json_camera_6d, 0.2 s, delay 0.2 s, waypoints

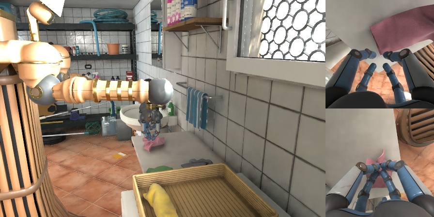R -65 170 1395, 1 97 25, -67 -18 72, 5, tips 0 -12 178, 18 0 178, 0 13 178, -18 1 177. L -89 121 1579, 2 97 25, 36 23 -90, 36, tips 0 28 179, 28 0 179, 0 -28 179, -27 0 178. Base. Camera 611, -1 -97 -25
{"right": {"position": [-0.065, 0.170, 1.395], "rotation": [-0.744, 0.177, -0.645, -0.668, -0.180, 0.722], "gripper": 0.005, "thumb": [0.000, -0.012, 0.178], "index": [0.018, 0.000, 0.178], "middle": [0.000, 0.013, 0.178], "ring": [-0.018, 0.001, 0.177]}, "left": {"position": [-0.089, 0.121, 1.579], "rotation": [0.932, -0.105, 0.346, 0.362, 0.231, -0.903], "gripper": 0.036, "thumb": [0.000, 0.028, 0.179], "index": [0.028, 0.000, 0.179], "middle": [0.000, -0.028, 0.179], "ring": [-0.027, 0.000, 0.178]}, "base": [0.000, 0.000, 0.000]}

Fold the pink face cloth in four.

{"right": {"position": [-0.065, 0.174, 1.396], "rotation": [-0.741, 0.111, -0.662, -0.666, -0.247, 0.704], "gripper": 0.000, "thumb": [0.000, 0.008, 0.165], "index": [-0.011, 0.000, 0.158], "middle": [0.000, -0.017, 0.157], "ring": [0.011, 0.000, 0.158]}, "left": {"position": [-0.090, 0.121, 1.579], "rotation": [0.932, -0.105, 0.346, 0.362, 0.231, -0.903], "gripper": 0.036, "thumb": [0.000, 0.029, 0.179], "index": [0.028, 0.000, 0.179], "middle": [0.000, -0.028, 0.179], "ring": [-0.027, 0.000, 0.178]}, "base": [0.000, 0.000, 0.001]}
